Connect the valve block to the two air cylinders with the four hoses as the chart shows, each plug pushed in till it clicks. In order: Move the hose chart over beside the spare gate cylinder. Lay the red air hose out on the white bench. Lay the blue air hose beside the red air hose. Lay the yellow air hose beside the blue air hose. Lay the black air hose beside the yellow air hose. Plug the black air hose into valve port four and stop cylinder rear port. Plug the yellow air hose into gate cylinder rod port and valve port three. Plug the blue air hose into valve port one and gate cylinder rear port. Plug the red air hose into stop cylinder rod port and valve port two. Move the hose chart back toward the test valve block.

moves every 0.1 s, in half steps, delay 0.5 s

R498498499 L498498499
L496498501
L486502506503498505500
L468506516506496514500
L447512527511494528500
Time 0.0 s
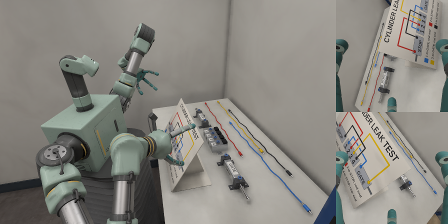C529 R498599378556547568576505435142t500418647i571541647m429541647e455616285 L466590503568548445430525434142t500582647i571459647m429459647e466520497

L423512536515492542500
L399508542520490554500e546542519
L378496542523490565500e553550525
L362480538522488575500e556558528
L355458528522486583500e554562528
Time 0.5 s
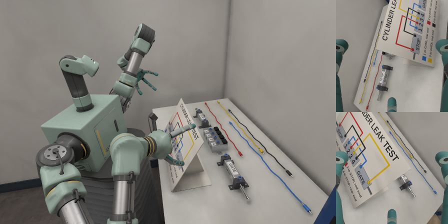C529 R498599378556547568576505435142t500418647i571541647m429541647e455616285 L464591504567552447429523433142t500582647i571459647m429459647e467520498

L356436515519484588500e552564529
L367414500516484590500e549564526
L385400486511484586500e543562525
L407396476509484577500e537558523
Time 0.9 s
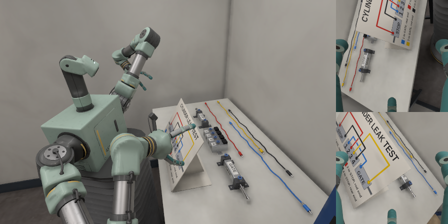C529 R498599378556547568576505435142t500418647i571541647m429541647e455616285 L448593511552574457428510431142t500582647i571459647m429459647e472525501

L432402470506486566500e529552521
L452418472504488553500
L471440477502490538500
L483464487500494523500
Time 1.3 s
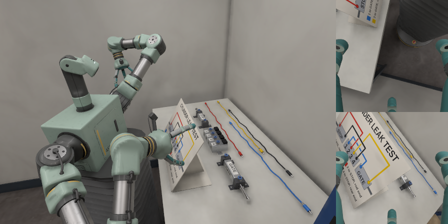C529 R498599378556547568576505435142t500418647i571541647m429541647e455616285 L426585514516593468435486425142t500582647i571459647m429459647e479534506

hold
hold
hold
hold
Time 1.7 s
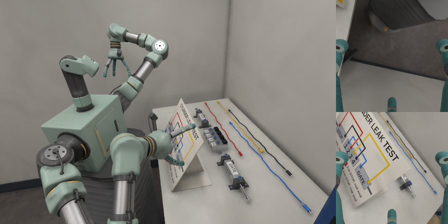C529 R498599378556547568576505435142t500418647i571541647m429541647e455616285 L415570510485595472450468420142t500582647i571459647m429459647e484542509

hold
hold
L495496496
hold
hold
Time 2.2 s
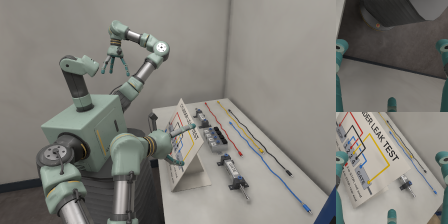C529 R498599378556547568576505435142t500418647i571541647m429541647e455616285 L413567509478593471454464419142t500582647i571459647m429459647e485544510

hold
L496498499
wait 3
L494496498
L493492496501498502500
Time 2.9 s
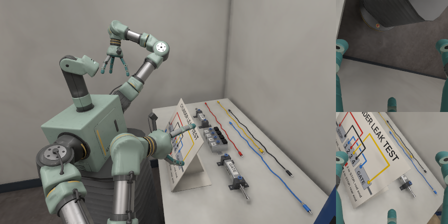C529 R498599378556547568576505435142t500418647i571541647m429541647e455616285 L413567509478593471454464419142t500582647i571459647m429459647e485544510

L490484493503498503500e499502504
L486478490506496508500
L481470486508496508500
L478462481509494513500e493500509
L475454476510492515500e490500512
L475448470511490520500e489504518
L474442466512488522500e486504519
L476438460512486524500e484504518
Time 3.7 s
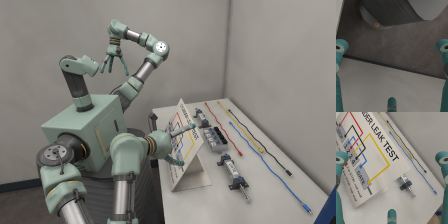C529 R498599378556547568576505435142t500418647i571541647m429541647e455616285 L412565508477593472455465418142t500582647i571459647m429459647e484544511

L480432453511486526500e482504520
L486428446510484530500e481506522
L494424442509482534500e483508524
L503422438509480536500e483510524
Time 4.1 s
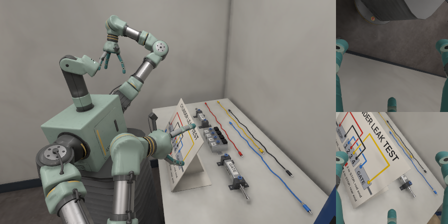C529 R498599378556547568576505435142t500418647i571541647m429541647e455616285 L409559505471593476461466415142t500582647i571459647m429459647e482544512

L512422435506480537500e482512526
L523424434506478539500e480514528
L534426431503478540500e482516528
L544430431501476542500e482518528
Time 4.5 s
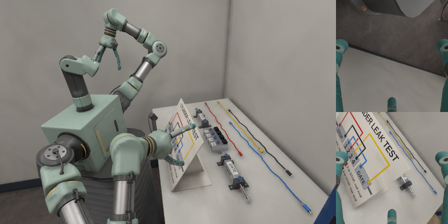C529 R498599378556547568576505435142t500418647i571541647m429541647e455616285 L406549499460590480472467410142t500582647i571459647m429459647e479544516

L556434435499476541500e482518528
L567440440497474541500e482520528
L576446445495474540500e482522528
L583452451493472540500e484524527
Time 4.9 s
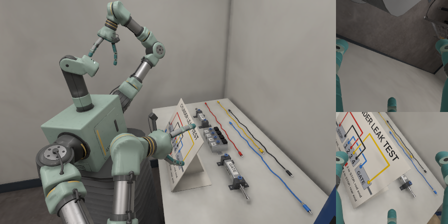C529 R498599378556547568576505435142t500418647i571541647m429541647e455616285 L407537489446581479488468406142t500582647i571459647m429459647e476545519

L589460457492472537500e484524527
L593468464492472537500e487526525
L596478471490474535500e487526525
L594484477491474533500e487526523
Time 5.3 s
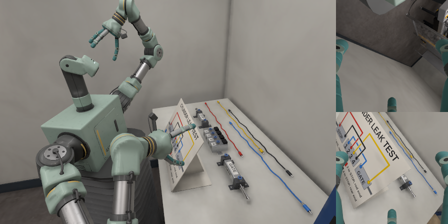C529 R498599378556547568576505435142t500418647i571541647m429541647e455616285 L414527479432568472507468406142t500582647i571459647m429459647e473547524

L592490482492476529500e490524520
L586496489492478527500e491522518
L581500494493480523500e491522516
L572504495494480521500e492520514
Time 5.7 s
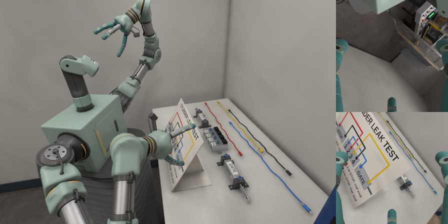C529 R498599378556547568576505435142t500418647i571541647m429541647e455616285 L428520471425551459527468409142t500582647i571459647m429459647e470551528

L563506497495482519500e494520513
L552506498496486515500e495516511
L544506500496488513500e498512508
L531506500e496508505
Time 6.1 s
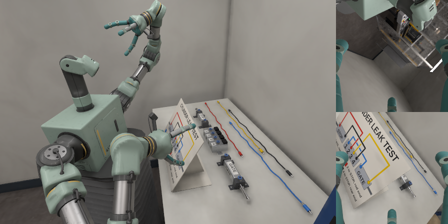C529 R498599378556547568576505435142t500418647i571541647m429541647e455616285 L443517468423536447544470415142t500582647i571459647m429459647e468555531

L521504500498494506500
hold
hold
hold
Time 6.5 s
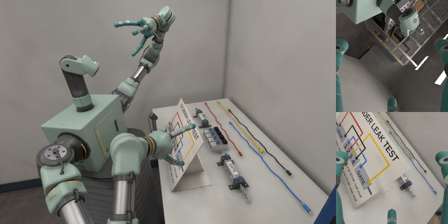C529 R498599378556547568576505435142t500418647i571541647m429541647e455616285 L454518467425526439555473421142t500582647i571459647m429459647e467558534

hold
hold
hold
hold
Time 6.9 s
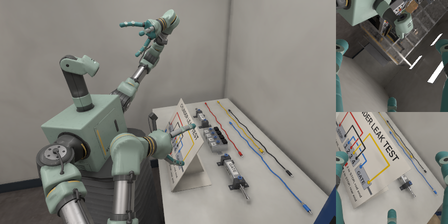C529 R498599379556547568576505435142t500418647i571541647m429541647e455616285 L459519468426522436559474424142t500582647i571459647m429459647e466559534

L495496496
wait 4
B501496507
B502489521
B503479539
B505470554
B507464566
B508461572
B508461573
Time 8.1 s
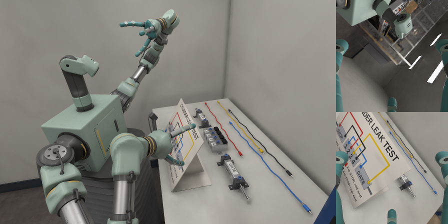C529 R498599379556547569576505435142t500418647i571541647m429541647e456616285 L459519468427522435560474424142t500582647i571459647m429459647e466559534

B507463568
B506469558
B504477542
B503487524
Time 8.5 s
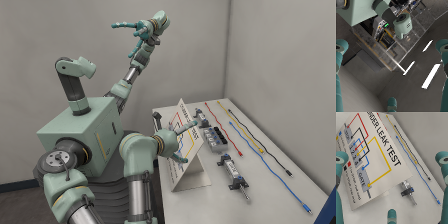C529 R501599381546547575584505446142t500418647i571541647m429541647e471616282 L450519464436522426569474433142t500582647i571459647m429459647e448558531

hold
L495500506
hold
hold
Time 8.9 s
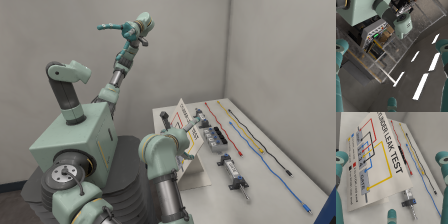C529 R505599385530547583593505464142t500418647i571541647m429541647e497616283 L438519455452522415581474448142t500582647i571459647m429459647e421559521

hold
hold
hold
hold
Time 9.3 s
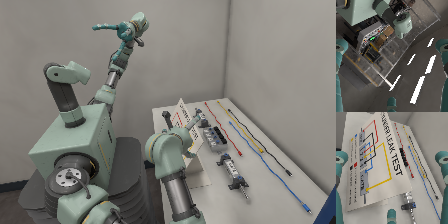C529 R506599386527547584594505466142t500418647i571541647m429541647e499616284 L437519455455522413583474450142t500582647i571459647m429459647e419559520

hold
E498499
E481494
E451485
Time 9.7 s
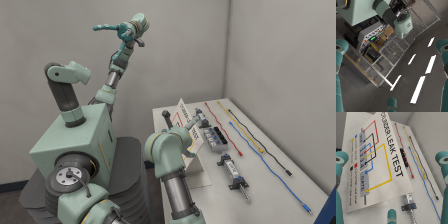C529 R505599386527547584594505466142t500418647i571541647m429541647e499616284 L437519455455522414583474450142t500582647i571459647m429459647e419559520

E418474
E398468
E399468
E424476
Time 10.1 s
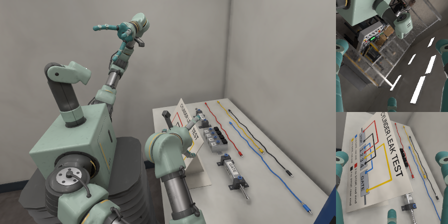C529 R505599386527547584594505466142t500418647i571541647m429541647e499616284 L437519455455521414583474450142t500582647i571459647m429459647e419559520

hold
hold
hold
hold
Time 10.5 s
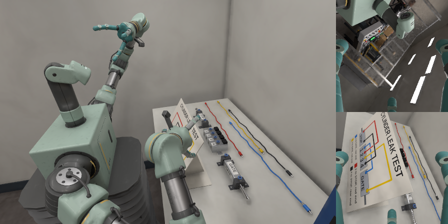C529 R505599386527547584594505466142t500418647i571541647m429541647e499616284 L437519455455522414583474450142t500582647i571459647m429459647e419559520

hold
hold
R498496502500498500500t500501500i499500500m501500500
R503488523495492507500t500509500i492496500m508496500
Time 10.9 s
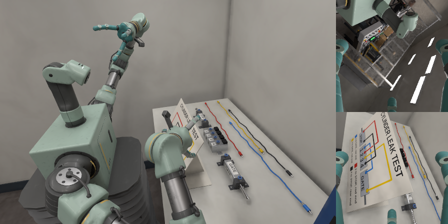C529 R505599386527547584594505466142t500418647i571541647m429541647e499616284 L437519455455522414583474450142t500582647i571459647m429459647e419559520

R508480549490484513500t500512500i490494500m510494500
R512470576483476520500t500511500i491494500m509494500
R514466597479472523500t500508499i491495499m509495499
R514462607478468527500t500506500i491495500m509495500
R516460611478468527500t500505500i491495500m509495500
R516460611478468527500t500506500i490494500m510494500e539428636
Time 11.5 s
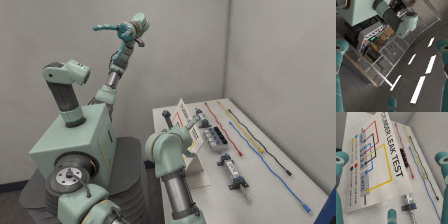C529 R506599387526547584594506467142t500420647i569540647m431540647e499616284 L437519455455522414583474450142t500582647i571459647m429459647e419559520

R516460611478468527500t500507500i490494500m510494500e528426641 Le504498499
R516460611478468527500t500508500i490494500m510494500
R516460611478468527500t500508500i490494500m510494500
R518464609478468527500t500508500i490494500m510494500
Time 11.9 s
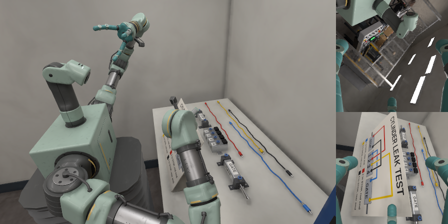C529 R508595400509558581597514479114t500434647i556532647m444532647e508606299 L437519455455522414583474450142t500582647i571459647m429459647e419559520

R519470603478468527500t500508500i491495500m509495500
R528490582479470525500t500508500i496497500m504497500
R535510559481472524500t500511500i497498500m504498500
R540526533488480519500t500504500m502499500
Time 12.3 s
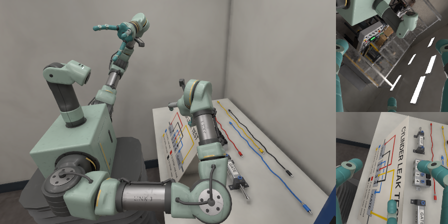C529 R510589417485567573596528494092t500441647i545526647m455526647e514595320 L437519455455522414583474450142t500582647i571459647m429459647e419559520

R538532515493488511500t500507499i488493497m512493497
R528524504t500503500i499500500m501500500
Rt500507499i493496498m506496498
Rt500503500i505503501m495503501
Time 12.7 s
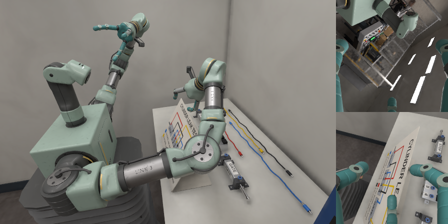C529 R512585434463571560591542507070t500451647i535520647m465520647e512580343 L437519455455522414583474450142t500582647i571459647m429459647e419559520

hold
hold
hold
hold
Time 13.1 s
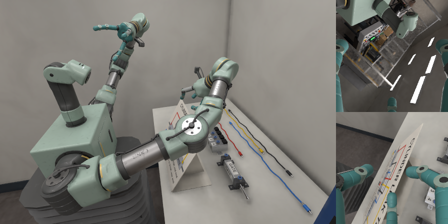C529 R518590438452571551586550512054t500459646i528516646m472516646e508575355 L437519455455522414583474450142t500582647i571459647m429459647e419559520

hold
hold
R495496493
hold
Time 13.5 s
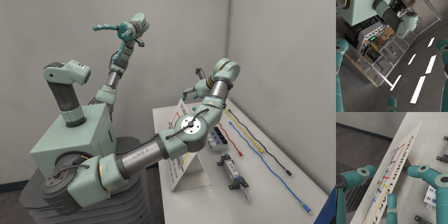C529 R519590438452571551586550512059t500462646i532519646m468518646e508575356 L437519455455522414583474450142t500582647i571459647m429459647e419559520

hold
R495498495
hold
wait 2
R501516496t500504500i496498500m504498500
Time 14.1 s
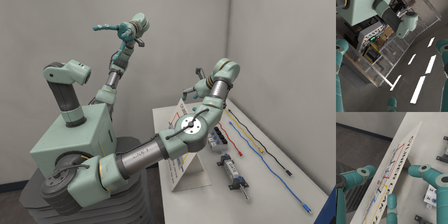C529 R519590438452571551586550512060t500462646i533519647m467519647e508575355 L437519455455522414583474450142t500582647i571459647m429459647e419559520

R505534495
R511554495t500504500i496498500m504498500
R513564494t500504500i496498500m504498500
R503570494t500502500i496498499m504498499
R491572495t500511497i486492495m514492495
R476566497502500500500t500503500i496498499m504497499
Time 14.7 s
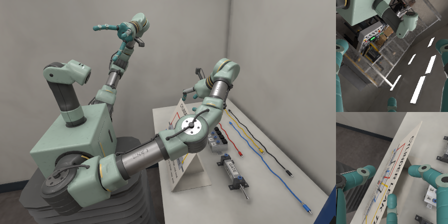C529 R519591438452571551586550512059t500463646i533519647m468519647e508575355 L437519455455522414583474450142t500582647i571459647m429459647e419559520

R470560498t500510497i488493496m512493496
R470548498t500496502i506503503m494503503e506556489 Le504502501
R474538499
R482522498
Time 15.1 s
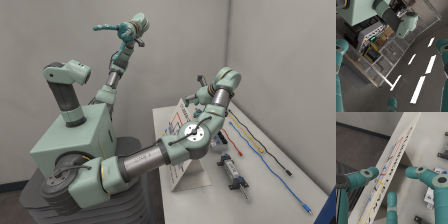C529 R521600437452571551586550512048t500468646i528516646m473516646e510581353 L437519455455522414583474450142t500582647i571459647m429459647e419559520

hold
R494502497m498501500
Rt500504500i496498500m504498500
Rt500505500
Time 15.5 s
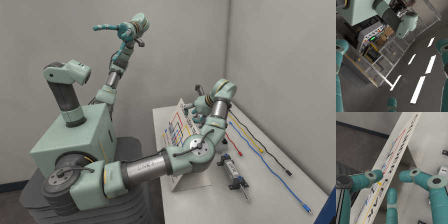C529 R517610437452571552586550512028t500476644i518511644m482510644e511591349 L437519455455522414583474450142t500582647i571459647m429459647e419559520

Rt500505500i495497500
Rt500505500i495497500m504497500
Rt500505500i495497500m504497500
Rt500505500i495497500m504497500
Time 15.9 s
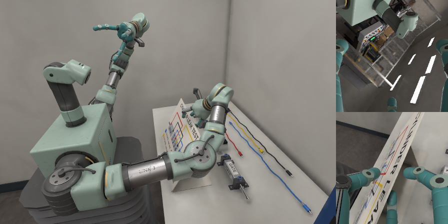C529 R516613438452571552586550512044t500470647i526515647m474515647e512595349 L437519455455522414583474450142t500582647i571459647m429459647e419559520

Rt500505500i495497500m505498500
Rt500505500i495497500m505498500
Rt500505500i495497500m505498500
Rt500505500i495497500m505497500
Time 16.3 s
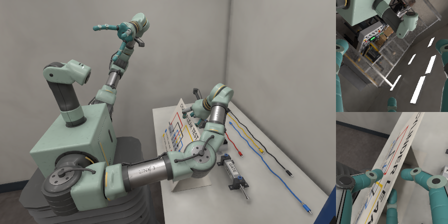C529 R516613438452571552586550512033t500476647i521512647m479512647e512595349 L437519455455522414583474450142t500582647i571459647m429459647e419559520

Rt500505500i495497500m505497500
Rt500505500i495497500m505497500
Rt500505500i495497500m505497500
Rt500505500i494497499m505497500
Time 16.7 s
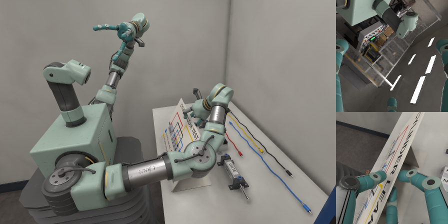C529 R516613438452571552586550512021t500482647i515509647m484510647e512595349 L437519455455522414583474450142t500582647i571459647m429459647e419559520

Rt500501499i496497499m501499499
Rt500510494i487491491m512492491
Rt500519487i477485481m523486481
Rt500526482i471481472m529482474
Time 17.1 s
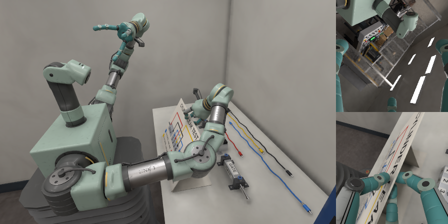C529 R516613438452571552586550512009t500488647i510506647m489507647e512595349 L437519455455522414583474450142t500582647i571459647m429459647e419559520

R495494495t500525483i472482474m527483476
R487484494i473482475m527483476
R473472492t500524484
R459454491
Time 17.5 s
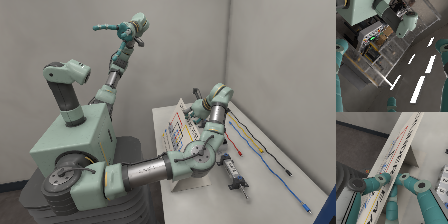C529 R516613438452571552586550512001t500490646i506505647m493505646e512595349 L437519455455522414583474450142t500582647i571459647m429459647e419559520

R449440489i472483474m527483476
R445428489
R447422489
R453424490
R461432491500500502500
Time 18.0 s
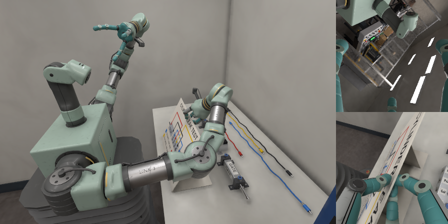C529 R514612437452571552586550512000t500491645i505504646m495504645e512594348 L437519455455521414583474450142t500582647i571459647m429459647e419559520

R472452494
hold
hold
hold
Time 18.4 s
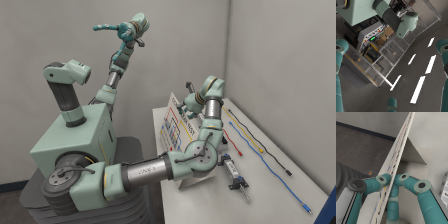C529 R507603436452571552586549512000t500491645i505504646m495505645e512591346 L437519455455522414583474450142t500582647i571459647m429459647e419559520

hold
hold
R496496471500508500500
R493498445500516500500e511528449
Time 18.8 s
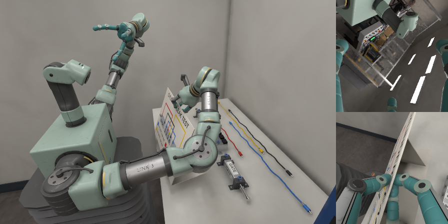C529 R502595436452571552586550512000t500491645i505504646m495505645e512587346 L437519455455522414583474450142t500582647i571459647m429459647e419559520

R492498408500528502500e514546407
R489500382500534502500e511552382 Le504502501
R489500365500540502500e505548370
R486500359500542500500e496548362
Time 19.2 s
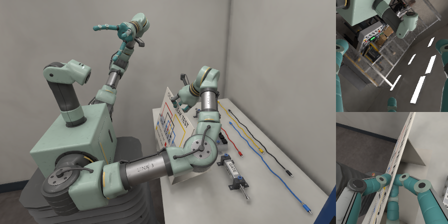C529 R502595436452571552586550512000t500491645i505504646m495505645e512587346 L437519455455521414583474450142t500582647i571459647m429459647e419559520

R486500361500544500500e487540363
R484500361500544502500
R486500361500544502500
R488500359500544502500
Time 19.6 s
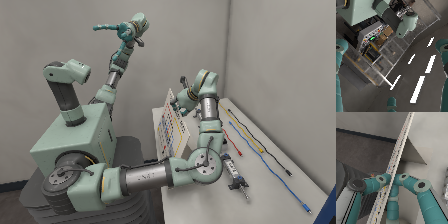C529 R501595426458571557587550502000t500491645i505504646m496505645e514592335 L437519455455521414583474450142t500582647i571459647m429459647e419559520

R490500362500544502500
R491500364498544502500
R497500369498544502500e439512377
R502498373498544500500
